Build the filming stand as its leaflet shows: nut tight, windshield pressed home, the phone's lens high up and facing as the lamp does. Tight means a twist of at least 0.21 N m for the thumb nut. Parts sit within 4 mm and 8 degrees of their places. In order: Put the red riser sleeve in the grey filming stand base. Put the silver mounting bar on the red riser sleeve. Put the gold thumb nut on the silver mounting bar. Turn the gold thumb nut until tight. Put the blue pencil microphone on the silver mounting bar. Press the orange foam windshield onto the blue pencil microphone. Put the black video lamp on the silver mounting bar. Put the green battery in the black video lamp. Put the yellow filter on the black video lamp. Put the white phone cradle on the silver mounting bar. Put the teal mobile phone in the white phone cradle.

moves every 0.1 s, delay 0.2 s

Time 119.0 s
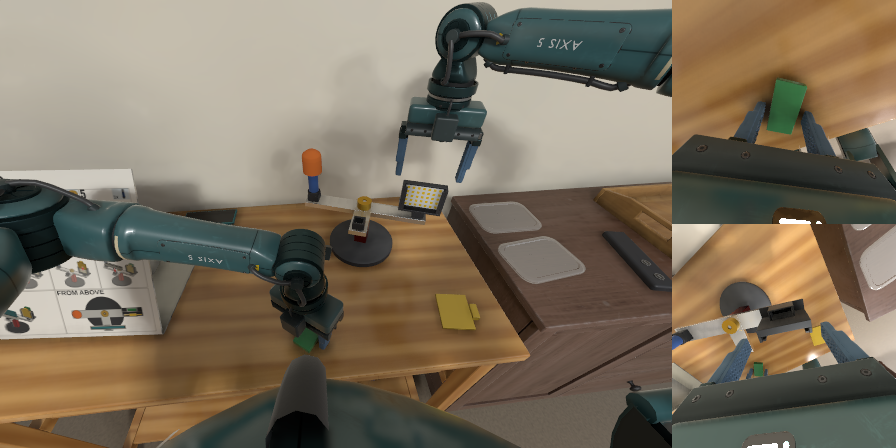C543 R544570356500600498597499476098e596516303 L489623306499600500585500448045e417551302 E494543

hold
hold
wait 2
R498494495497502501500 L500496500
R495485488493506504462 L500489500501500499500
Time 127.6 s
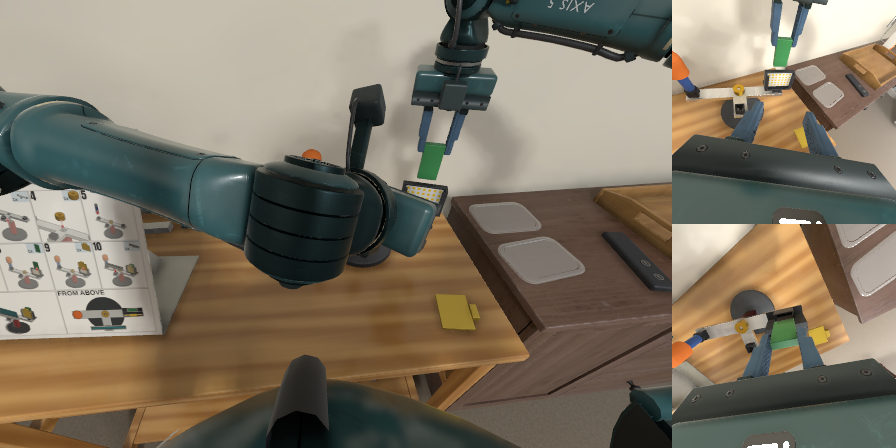C543 R545560360500600501597500476035e594512303 L523555320549550571582500443056e425526303 E494543

R500516500
R500512500
R500508500
R500505500
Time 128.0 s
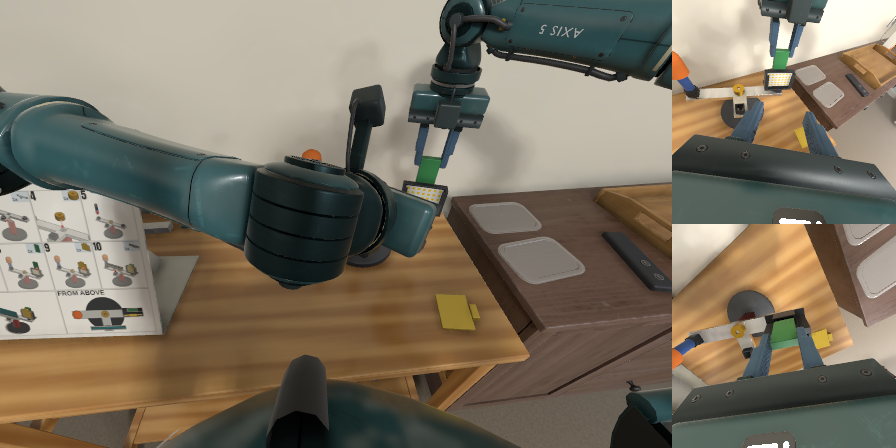C543 R545567360500600501597500476035e595516303 L523555320549550571582500443056e425526303 E494543

R500502500
hold
hold
R500503500
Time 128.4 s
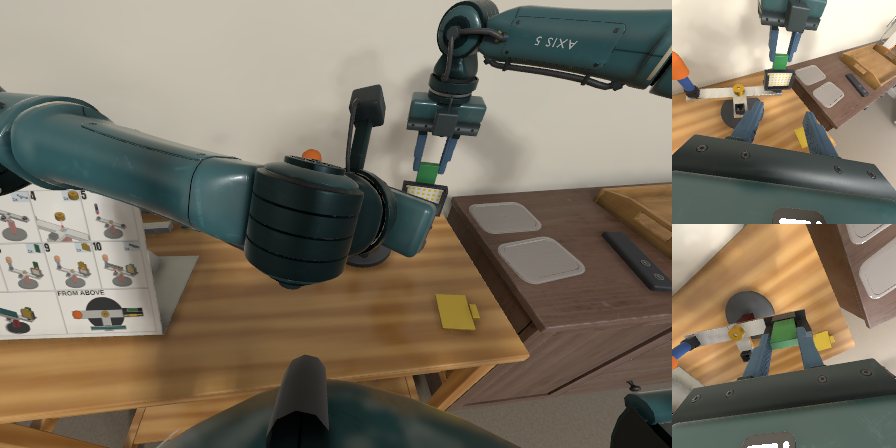C543 R545569360500600501597500476035e595516303 L523555320549550571582500443056e425526303 E494543

R500508500
R500512500
R500513500500499500500
R500510500
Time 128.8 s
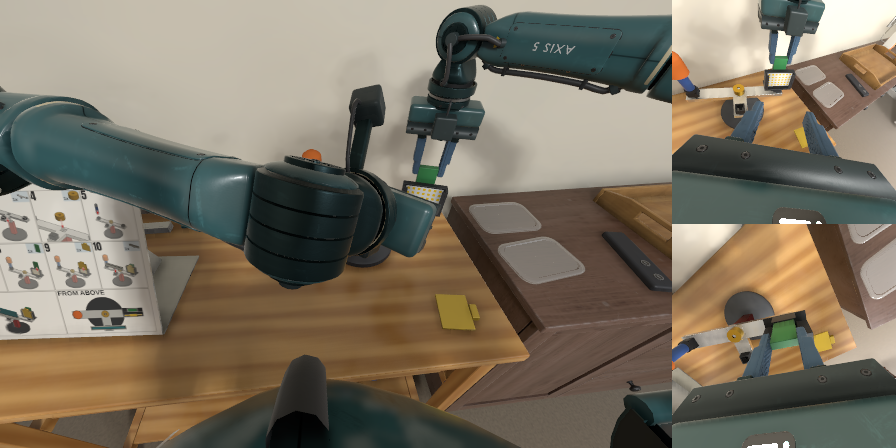C543 R545571360500600501597500476035e595517304 L523555320549550571582500443056e425526303 E494543

R500506500
hold
hold
R500502500500500500515 L497500502496502500500
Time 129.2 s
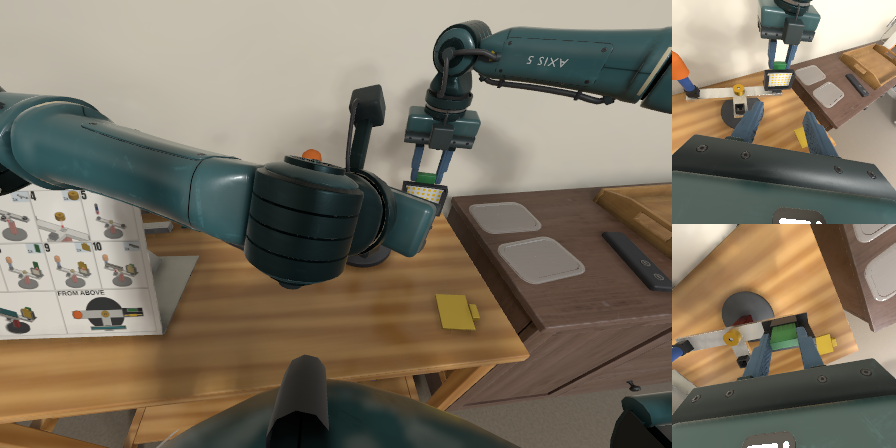C543 R545575360500600501597500477035e596519304 L523555320549550571582500443056e425526303 E494543

L492499504490504501486
L485499508482508501500
L480498510475511501500
R500499500 L476496511471513501500
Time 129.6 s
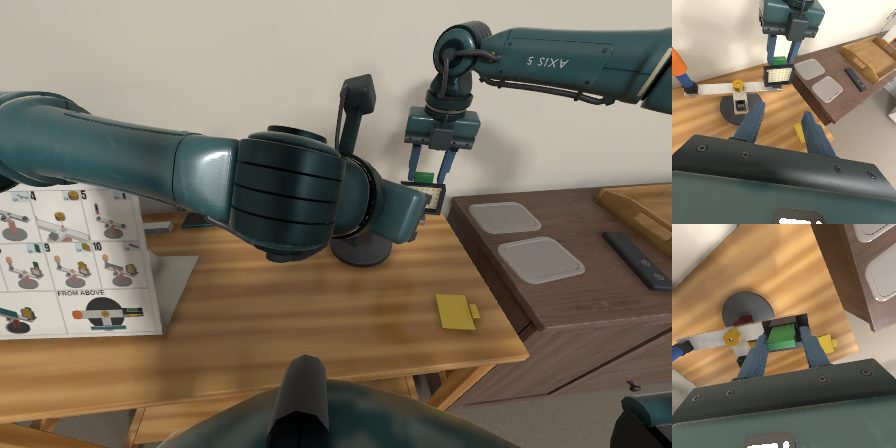C543 R545575360500600502597501477049e596519304 L521555321551557564580495440048e421526302 E494543

R501497500 L475493511470514501500
R501487500 L475492510469515500500
R502477498501499500500 L475492509468515500500
R508471490503494502500 L474491509468516501500
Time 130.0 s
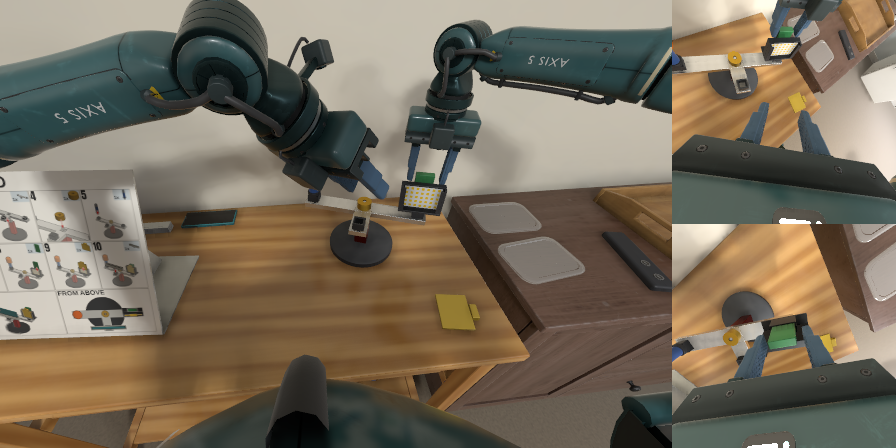C543 R545573360500600501597500477050e596518304 L509552326560578519567466434042e407530297 E494543

R516471480505487504506 L474490508468516501500
R526476470508479506500 L475489507470515501500
R531485462511473508500 L476490507472513501500
R533497459513470509500 L481492506479510501500
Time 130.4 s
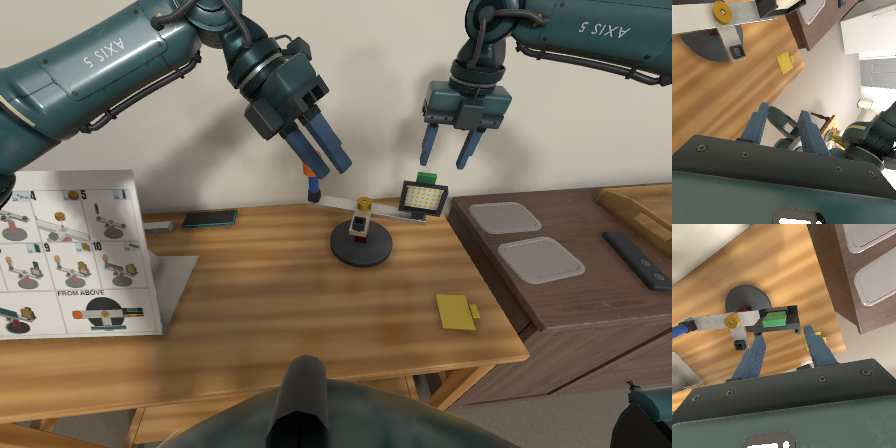C543 R550562354495600507599505490056e602516298 L500549330559577475554440441042e411534300 E494543

R532507459513470509500 L488495504486507501500
R529516462512469509500
R526523465512469509500 L499500500
R523530469512469509500 L500501500500500501500
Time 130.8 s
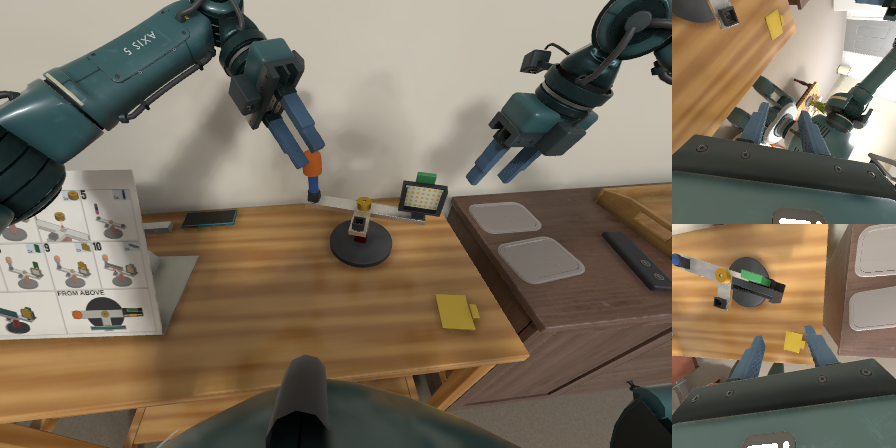C543 R565563336474594521590516540056e628530270 L492545332554566448547425453042e421534304 E494543

R520534472512470509500
R517539476512470509500
R514543479512470509500e502521461
R511550482512471508500e500516474
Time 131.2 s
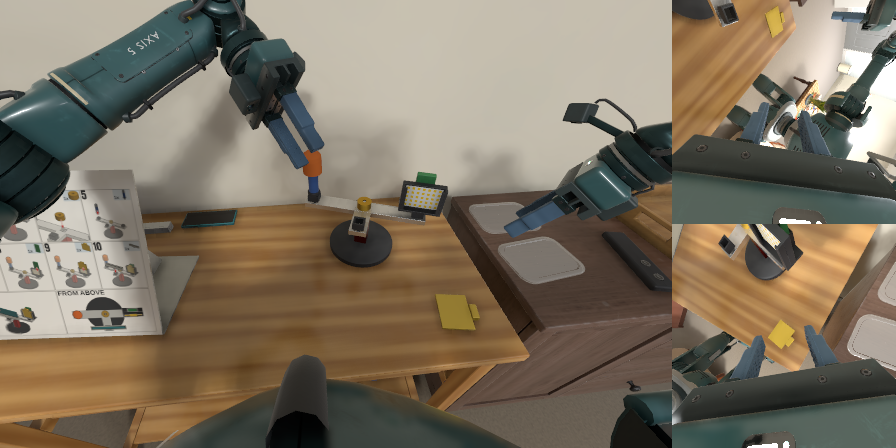C543 R573577324452585521561516577056e635543247 L492546332553567448548425453042e421534304 E494543

R508555485512472508500e499510486
R507558487511475507500
R506554489510478506500
R505542492507483504500
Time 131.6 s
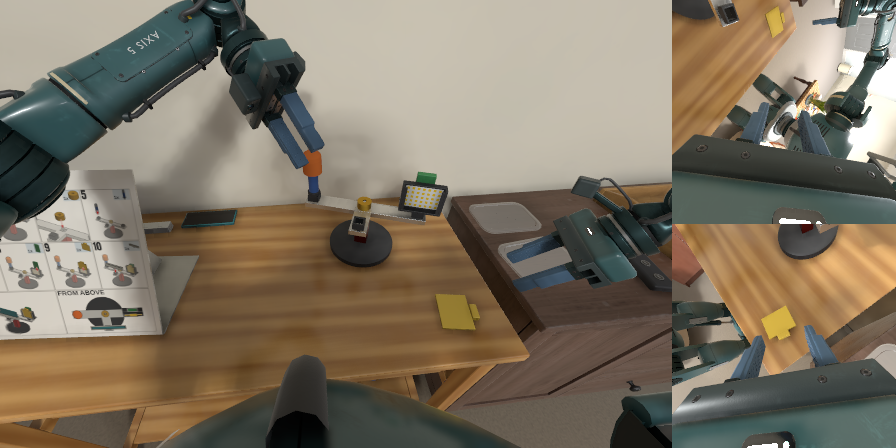C543 R577600317435575512525506597056e635548240 L492546332553567448548426453042e421534304 E494543

R503527495504489503500
R501512498502495501500
hold
R500500500
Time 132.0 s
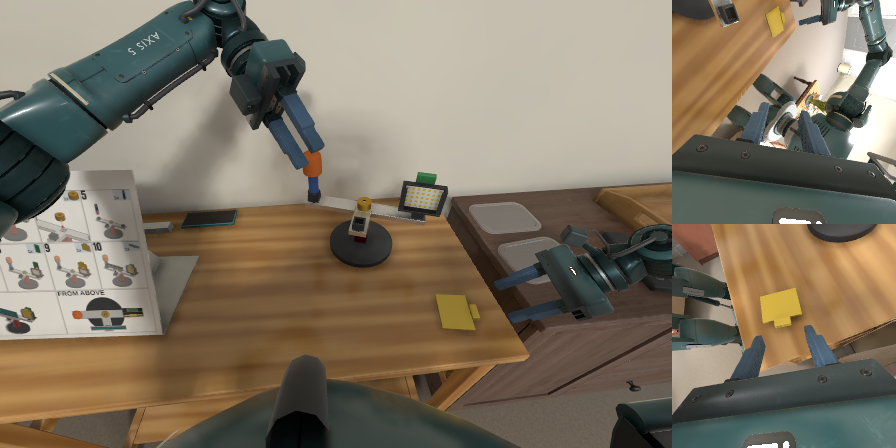C543 R578612315430571505508500600056e635546244 L492546332553567448548426453042e421534304 E494543

hold
hold
R496503500
R491506500
R484512500500500501500
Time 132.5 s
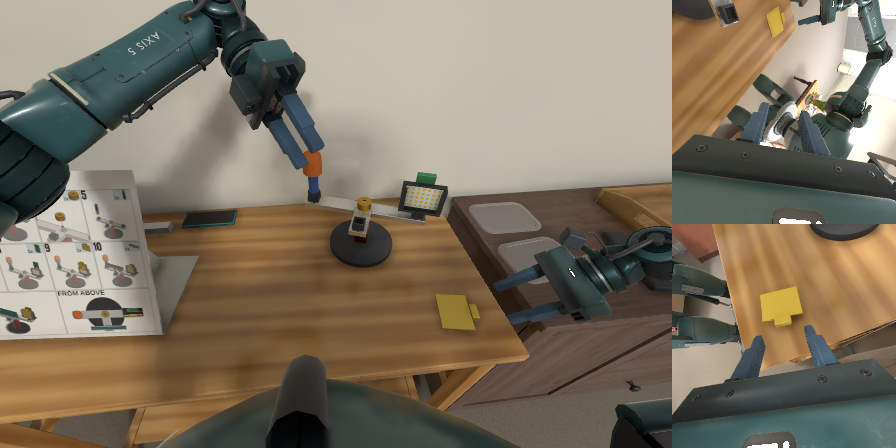C543 R578612315430571506508500600056e635546244 L492546332553567448548426453042e421534304 E494543

R479516500500500501490
R480517501
R484514501
R489510501
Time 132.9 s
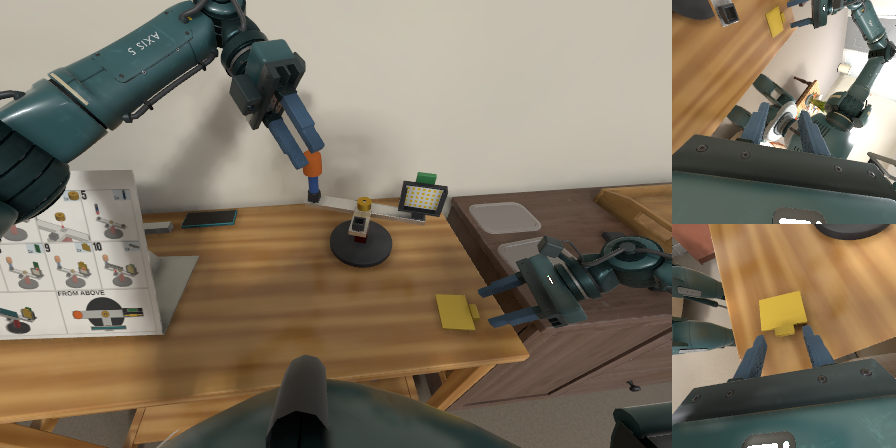C543 R570619315429571505508500600046e634544251 L492546332553567448548426453042e421534304 E494543

R494506500
R497503501
R499501500
hold
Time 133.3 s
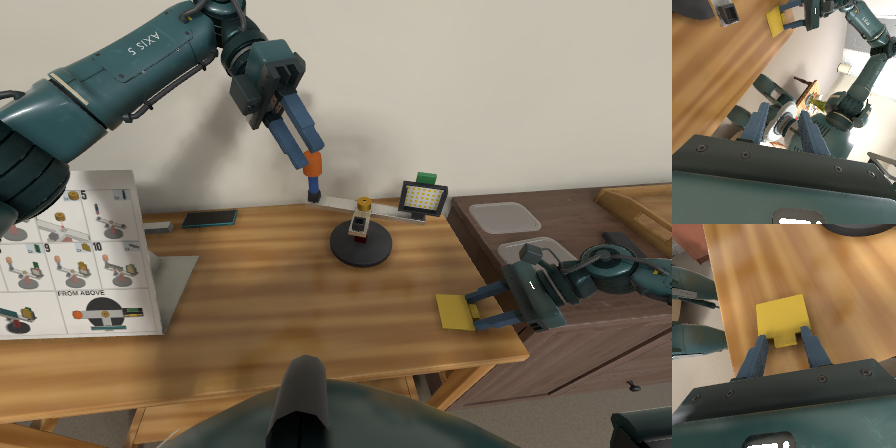C543 R567622315429571506508500600046e634544254 L492546332553567448548426453042e421534304 E494543

R500500500500500500460
R500500500500500500460
R500500501500500500460
hold
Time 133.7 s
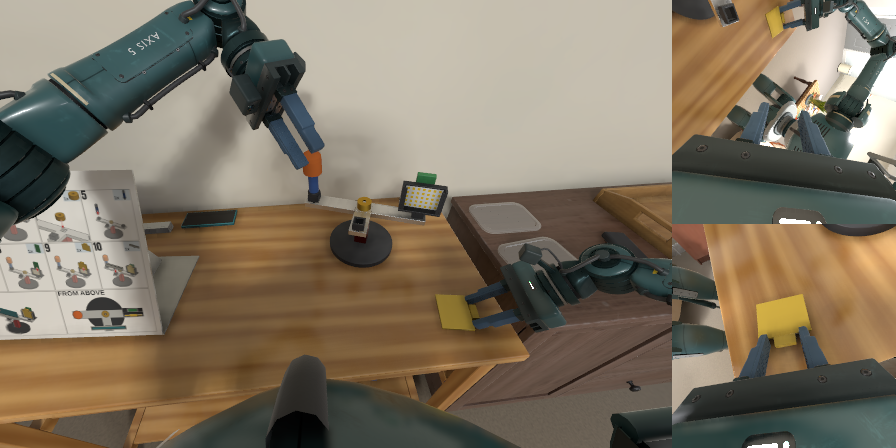C543 R567622315429571505508501600032e634544255 L492546332553567448548426453042e421534304 E494543

hold
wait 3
R501496500
R503491500
R508480500501499499500
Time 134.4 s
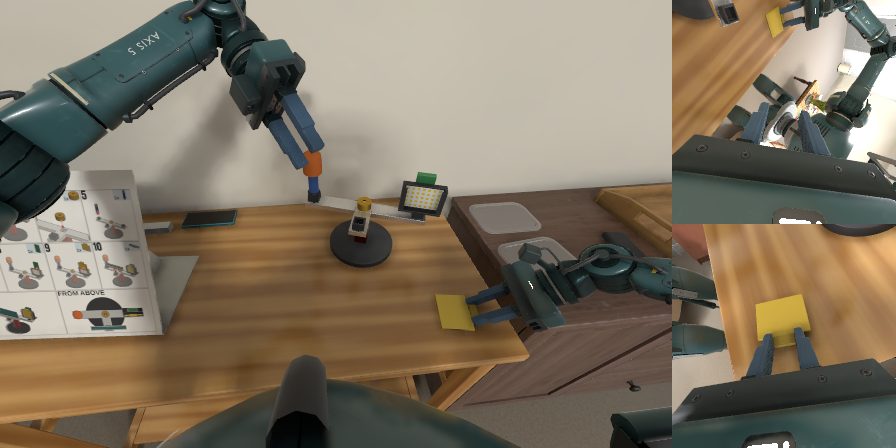C543 R567622315429571505508501600029e634544255 L492546332553567448548426453042e421534304 E494543

R514468500503497497500
R512456502507492491500
R507449504511487485500
R501446508514483479500
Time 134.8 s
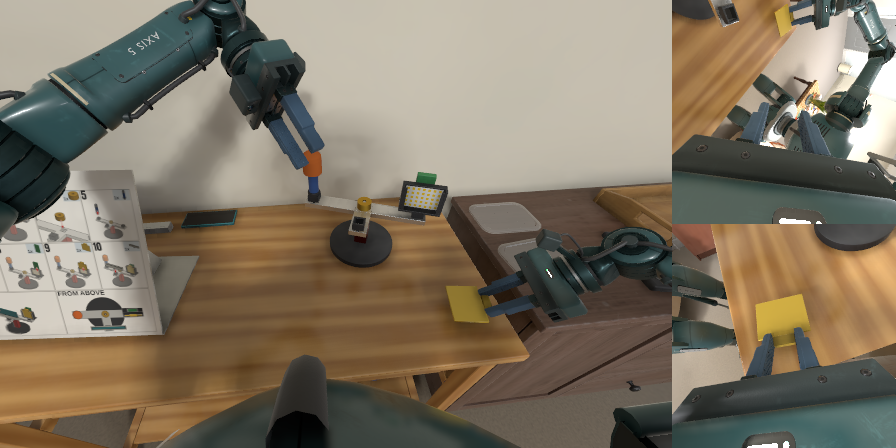C543 R571609316433574505502495600029e635545246 L492546332553567448548426453042e421534304 E494543

R496445511516481477500
R492446514517480476500
R489449516517480476500
R486453519518480476500
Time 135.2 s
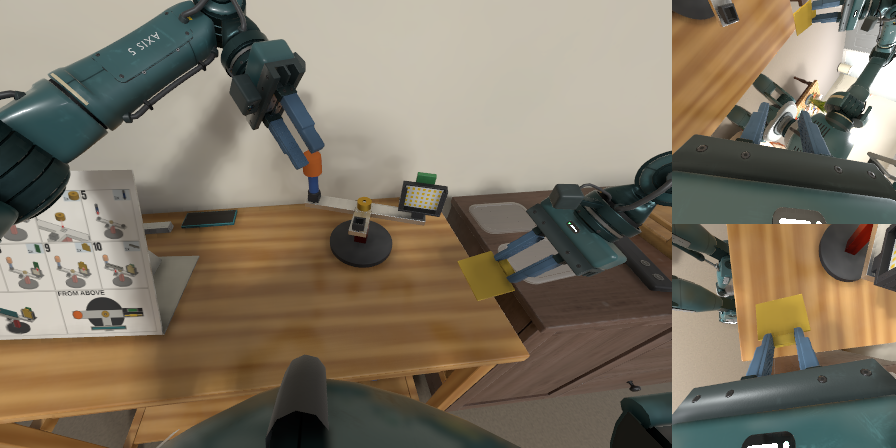C543 R571586320459591510471477593029e634542251 L492546332553567448548426453042e421534304 E494543

R484457522518480476500
R481461525517480476500
R477466528517480476500
R474471531518480476500
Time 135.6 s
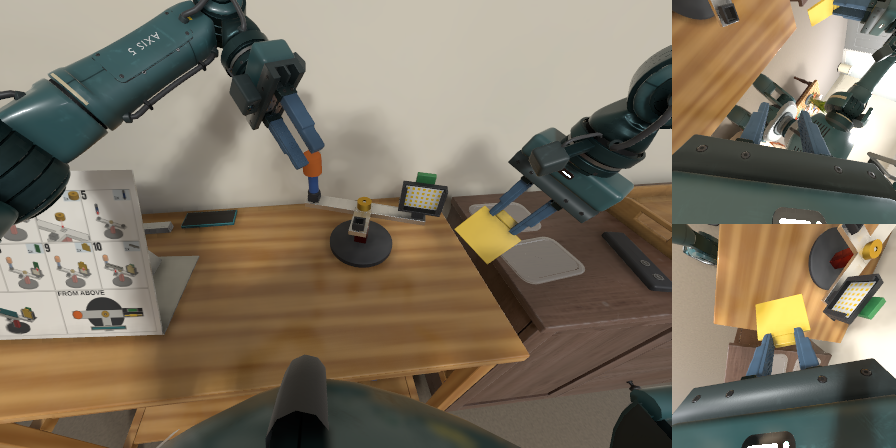C543 R565567329488596526437472572029e629531268 L492546332553567448548426453042e421534304 E494543

R471474533518480476500
R469477535517480476500
R468481536517480477500
R472491531515483481500
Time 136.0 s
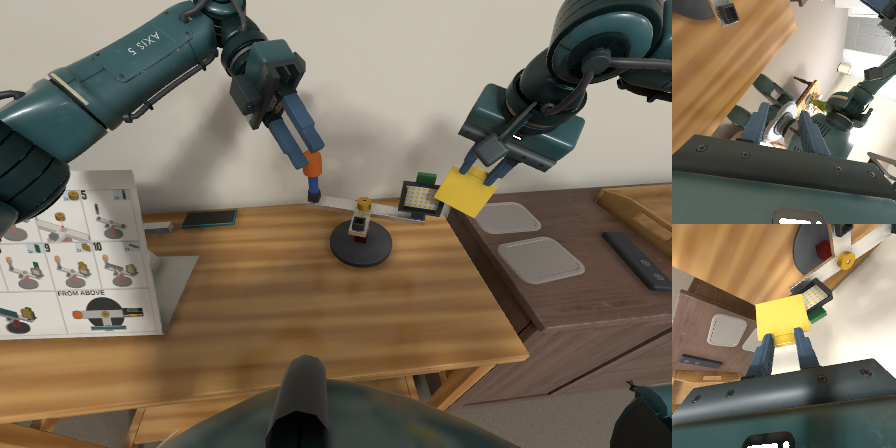C543 R553556342510586549411485544029e616519286 L492546332553567448548426453042e421534304 E494543

R479501523511488486500
R489507513506493492500
R496509505
R499507500
